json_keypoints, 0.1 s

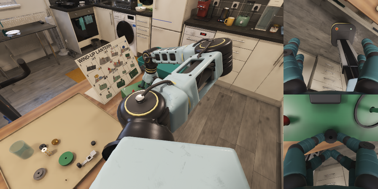R 84 -664 98, 0 0 -100, -75 -67 0, 18, tips 18 -17 130, 19 18 131, -19 6 126, -19 -5 126. L 328 226 344, 0 0 -100, 0 -100 0, 112, tips 19 66 131, 19 -66 131, -19 -66 131, -19 66 131. Base. Head -83 44. Camera 61 -83 623, 9 -71 -69, -99 -12 0
{"right": {"points": [83.9, -663.7, 218.0, 97.9, -650.9, 98.0, 69.2, -676.4, 98.1], "thumb": [18.1, -17.0, 130.4], "index": [18.6, 17.6, 130.7], "middle": [-18.6, 5.6, 126.4], "ring": [-18.6, -5.1, 126.5]}, "left": {"points": [328.1, 226.2, 464.5, 328.1, 160.5, 344.4, 328.0, 292.2, 344.5], "thumb": [18.6, 66.1, 131.0], "index": [18.6, -66.1, 131.0], "middle": [-18.6, -66.1, 131.0], "ring": [-18.6, 66.1, 131.0]}, "base": [0.0, 0.0, 0.000], "head": [-1.450, 0.767]}

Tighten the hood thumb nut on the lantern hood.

{"right": {"points": [95.8, -659.5, 218.3, 107.5, -658.7, 98.2, 83.5, -659.6, 98.3], "thumb": [18.3, 3.5, 121.7], "index": [18.6, -11.3, 116.7], "middle": [-18.6, -9.2, 118.5], "ring": [-18.6, 10.2, 118.5]}, "left": {"points": [327.9, 226.5, 464.6, 327.9, 160.6, 344.6, 327.8, 292.3, 344.5]}, "head": [-1.448, 0.766]}
